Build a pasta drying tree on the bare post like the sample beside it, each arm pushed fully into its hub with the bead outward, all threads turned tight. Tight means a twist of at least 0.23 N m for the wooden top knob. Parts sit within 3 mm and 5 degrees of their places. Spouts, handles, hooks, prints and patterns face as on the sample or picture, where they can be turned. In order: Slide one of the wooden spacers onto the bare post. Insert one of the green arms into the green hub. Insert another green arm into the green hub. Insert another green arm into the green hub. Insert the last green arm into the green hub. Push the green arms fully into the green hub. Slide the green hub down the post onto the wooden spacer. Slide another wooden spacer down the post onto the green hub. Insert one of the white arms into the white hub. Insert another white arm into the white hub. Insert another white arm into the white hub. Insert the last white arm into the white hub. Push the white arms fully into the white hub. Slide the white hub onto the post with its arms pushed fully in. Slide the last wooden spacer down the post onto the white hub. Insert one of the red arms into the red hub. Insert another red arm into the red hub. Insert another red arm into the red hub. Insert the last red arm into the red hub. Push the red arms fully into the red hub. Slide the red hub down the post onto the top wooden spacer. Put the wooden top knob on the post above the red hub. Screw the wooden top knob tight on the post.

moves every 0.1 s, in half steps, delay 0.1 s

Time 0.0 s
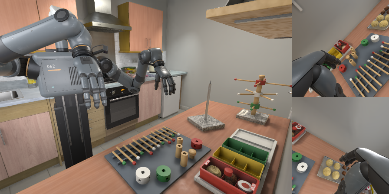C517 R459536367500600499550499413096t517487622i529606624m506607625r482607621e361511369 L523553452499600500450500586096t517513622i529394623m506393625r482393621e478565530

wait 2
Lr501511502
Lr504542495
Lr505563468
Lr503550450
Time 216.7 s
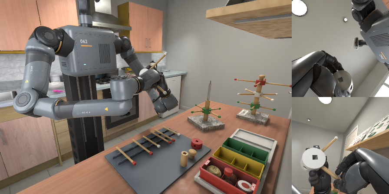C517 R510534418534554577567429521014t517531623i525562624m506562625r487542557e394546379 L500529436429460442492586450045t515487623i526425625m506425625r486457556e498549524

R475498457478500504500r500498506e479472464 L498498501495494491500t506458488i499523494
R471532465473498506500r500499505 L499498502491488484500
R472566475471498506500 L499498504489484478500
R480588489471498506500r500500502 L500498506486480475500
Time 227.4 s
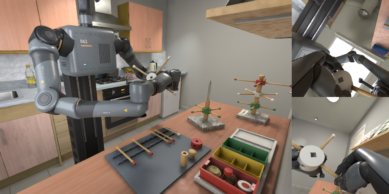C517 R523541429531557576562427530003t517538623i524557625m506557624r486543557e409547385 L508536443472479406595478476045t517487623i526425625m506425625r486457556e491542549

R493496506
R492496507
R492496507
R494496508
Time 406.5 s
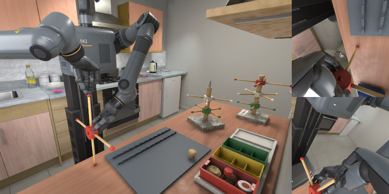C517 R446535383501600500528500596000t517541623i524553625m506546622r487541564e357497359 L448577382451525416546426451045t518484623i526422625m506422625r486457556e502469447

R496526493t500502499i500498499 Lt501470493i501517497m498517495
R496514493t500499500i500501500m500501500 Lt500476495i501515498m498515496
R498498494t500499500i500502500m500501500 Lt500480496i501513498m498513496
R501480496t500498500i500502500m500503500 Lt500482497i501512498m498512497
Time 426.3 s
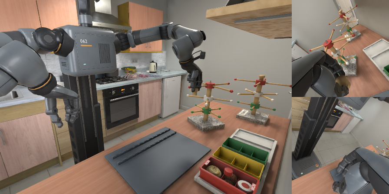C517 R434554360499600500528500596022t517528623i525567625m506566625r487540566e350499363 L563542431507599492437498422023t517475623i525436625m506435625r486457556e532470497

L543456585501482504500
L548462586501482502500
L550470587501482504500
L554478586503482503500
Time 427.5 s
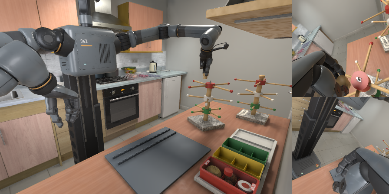C517 R434554360499600500528500596022t517528623i525567625m506566625r487540566e350499363 L594532480500600500473500404023t517475623i525436625m506435625r486457556e530468522

hold
hold
hold
L506500500
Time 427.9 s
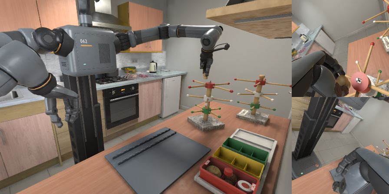C517 R434554360499600500528500596022t517528623i525567625m506566625r487540566e350499363 L594532480500600500473501404023t517475623i525436625m506435625r486457556e530468522

L512500499
L519502494
L527504492501500502500
L527506492
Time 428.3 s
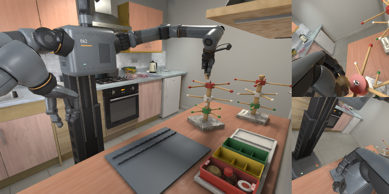C517 R434554360499600500528500596022t517528623i525567625m506566625r487540566e350499363 L597532480500600500474500404023t517475623i525436625m506435625r486457556e531468520

L523508493
L516508497
L508506500
hold
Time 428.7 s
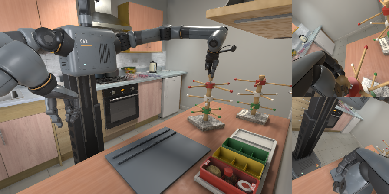C517 R434554360499600500528500596022t517528623i525567625m506566625r487540566e350499363 L602534479499600501474500404023t517475623i525436625m506435625r486457556e532471515

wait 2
L500500500
L500504500
L500508500
L500510500
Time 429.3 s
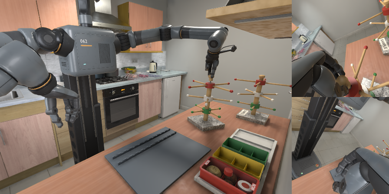C517 R434554360499600500528500596022t517528623i525567625m506566625r487540566e350499363 L602535479500600501474501404023t517475623i525436625m506435625r486457556e532471514

L500508500498500501500
L498508501
L498508501
L500508500
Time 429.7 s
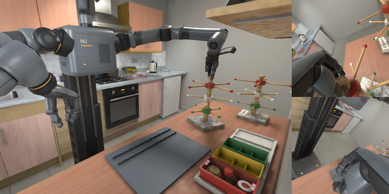C517 R434554360499600500528500596022t517528623i525567625m506566625r487540566e350499363 L602536479499600500474500404023t517475623i525436625m506435625r486457556e532471515

L500508500
L500500500
hold
hold
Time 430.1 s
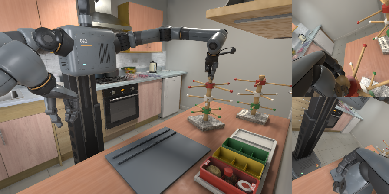C517 R434554360499600500528500596022t517528623i525567625m506566625r487540566e350499363 L602537479500600500474500404023t517475623i525436625m506435625r486457556e533472515

hold
hold
hold
hold
L500500500500510500500t505465486i499518493m500517492
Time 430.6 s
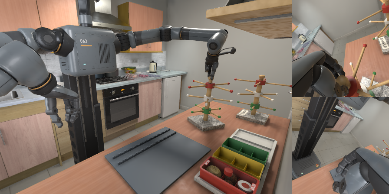C517 R434554360499600500528500596022t517528623i525567625m506566625r487540566e350499363 L602537479499600500474500404023t517475623i525436625m506435625r486457556e533472515

L500500500500526500500t504468488i499516494m500516493
L500500500498550501500t504471490i499515495m500515494
L500500500498574501500t503472491i499514495m500514494
L498500501498588499500t503473492m500513495
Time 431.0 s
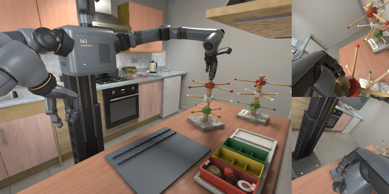C517 R434554360499600500528500596022t517528623i525567625m506566625r487540566e350499363 L602537478499600500448500414024t517476623i525436625m506435625r486457556e531470520

L498500501498594499500t502474492i499513496
L498500501498590501500m500512495
L496500501498582501500t502475492
L496500501498574501500
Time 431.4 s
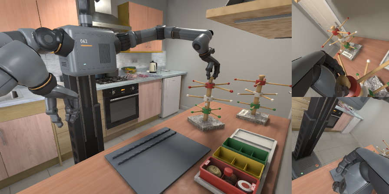C517 R434554360499600500529500596022t517528623i525567625m506566625r487540566e350499363 L602537478499600500406499465024t517476624i525436625m506435625r486457556e525467536

L498500501498566501500
L498500501498558501500
L499500502498554501500i499513496
L499500502498548501500t501476493
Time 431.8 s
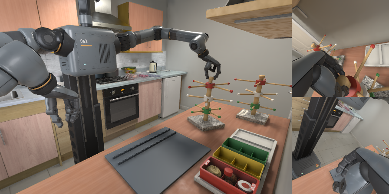C517 R434554360499600500529500596022t517528623i525567625m506566625r487540566e350499363 L602537478499600500401499513024t517476623i525436625m506435625r486457556e520467545

L499500502500542500500
L501500502500532500500
L501500502498520501500
L501500502498510501500
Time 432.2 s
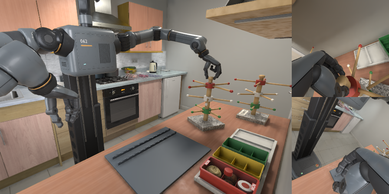C517 R434554360499600500529500596022t517528623i525567625m506566625r487540566e350499363 L601537478500600500409500541024t517476624i525436625m506435624r486457556e518468548

hold
hold
Lt501478493i499511496m500510496
L501500502501498502500t500490498i500505499m500505499
L501500502500496500500t500501500i500499500m500499500
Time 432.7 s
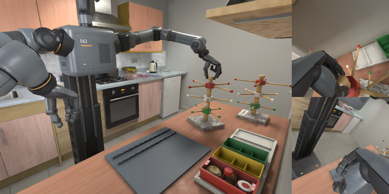C517 R434554360499600500529500596022t517528623i525567625m506566625r487540566e350499363 L601537478500600500409500542024t517476623i525436625m506435625r486457556e518468548

L501500502500492500500t500501500
L501500502500484500500t500501500i500498500m500498500
L501500502501476502500t500501500i500498500m500498500
L500500500501466502500t500503500i500497500m500496500
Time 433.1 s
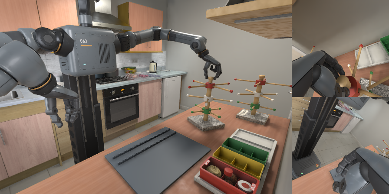C517 R434554360499600500528500596022t517528623i525567625m506566625r487540566e350499363 L602537478499600500406499534029t517479624i525433625m506433625r486457556e518468548

L500500500500456500500t500508500i501489500m500491500r500501504
L500500500502450499500t500505500i501491500r500502506
L499500498502444499500t500501500r500502508
L499500498502436499500
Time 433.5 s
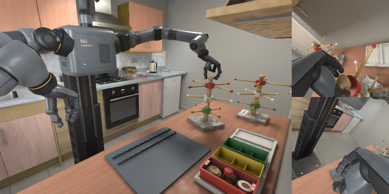C517 R434554360499600500528500596022t517528623i525567625m506566625r487540566e350499363 L602537479499600500400499501044t517484624i526424625m506425625r487459561e520468545

L501500498500430500500r500500504
L502502499501422502500i500501500
L502502499502416501500e534506430
L502500499502420501500
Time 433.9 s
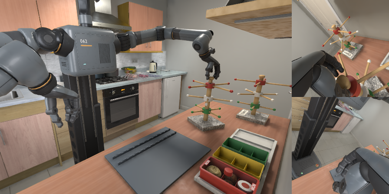C517 R434554360499600500528500596022t517528623i525567625m506566625r487540566e350499363 L602537478499600499414499449043t517483624i526424625m506424625r487460566e526469536

L500500500502430501500
L498502501502450501500
L498500501500470500500
L501500502500486500500
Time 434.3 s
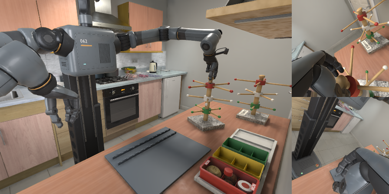C517 R434554359499600500529500596022t517528623i525567625m506566625r487540566e350499363 L602537478499600500445500416042t517483624i526424625m506424625r487460566e531471524

L501500502
hold
hold
Lt500497500i500504500m500503500
L498498499500502500500t500495500i499507500m500506500
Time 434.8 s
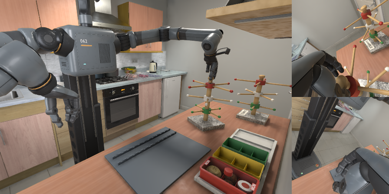C517 R434554360499600500528500596022t517528623i525567625m506566625r487540566e350499363 L602537478499600500448500414042t517483624i526424625m506424625r487460566e531471522

L496498499t500495500
L496498501t500495500i499507500m500506500
Lt500496500i499507500m500506500
Lt500496500i499507500m500506500
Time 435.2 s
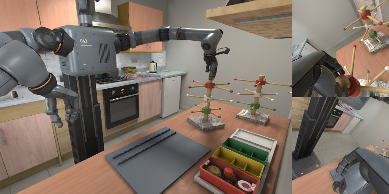C517 R434554360499600500528500596022t517528623i525567625m506566625r487540566e350499363 L601537478499600500448500415029t517477624i525432625m506431625r487460566e531471522

L499500498500504500500t500499499i500504499m500501499
L498500499500516500500t500490498i499507498m500504498r500500499
L498500499500534500500t501481495i499511496m500508496r500500497
L498500499498560501500t502476493i499514495m500511496
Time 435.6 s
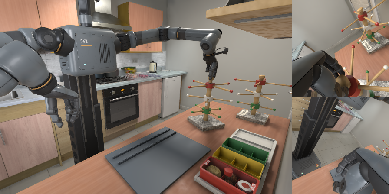C517 R434554360499600500528500596022t517528623i525567625m506566625r487540566e350499363 L602537478499600500441500419026t517476624i525434625m506433624r487459566e531471524

L496498499498582501500r500500497
L496498499498588499500r500500497
L496498499498584499500
L498498499500578500500r500500497
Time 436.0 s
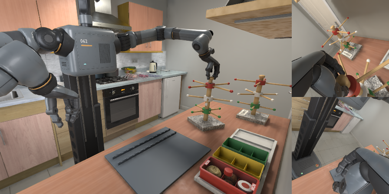C517 R434554360499600500528500596022t517528623i525567625m506566625r487540566e350499363 L601537478499600500404499472025t517475623i525434625m506433624r487459561e524468540

L498498499500570500500
L498498499498560501500r500499497
L498498499498554501500
L498498501498550499500
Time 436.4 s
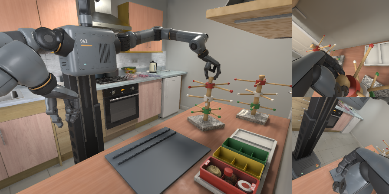C517 R434554360499600500528500596022t517528623i525567625m506566625r487540566e350499363 L601538478499600501402499519025t517475623i525434625m506433624r487459558e519468547

L498498501498542499500r500499498
L498498501500530500500
L500498500500520500500
hold
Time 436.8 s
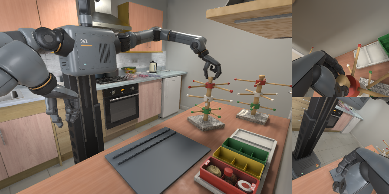C517 R434554360499600500529500596022t517528623i525567625m506566625r487540566e350499363 L601538478500600501409499541025t517475623i525434625m506433624r486458556e518469549

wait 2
Lt501488497i499507498m500505498
Lt500499500i500500501m500501500
L500498500500496500500t500501500i500499500m500499500
L498498501500492500500t500501500i500498500m500498500
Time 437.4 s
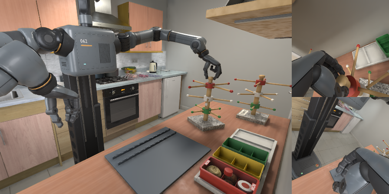C517 R434554360499600500528500596022t517528623i525567625m506566625r487540566e350499363 L601537478500600501409499542028t517477624i525433626m506433625r486458556e518469549

L498500499500484500500t500501500m500498500
L499500498500476500500t500502500i500497500m500497500
L500500500500466500500t500507500i501491500m500493500r500501504
L500500500500456500500t500505500i501492500r500502506
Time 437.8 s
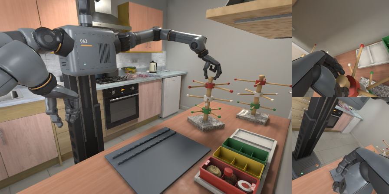C517 R434554360499600500528500596022t517528623i525567625m506566625r487540566e350499363 L601537478500600500403499526035t517480624i526428625m506428625r487458557e519468548

L500500500502448499500i500495499r500502507
L500500500502444499500r500501506
L502498499500438500500r500500504
L502500499500430500500
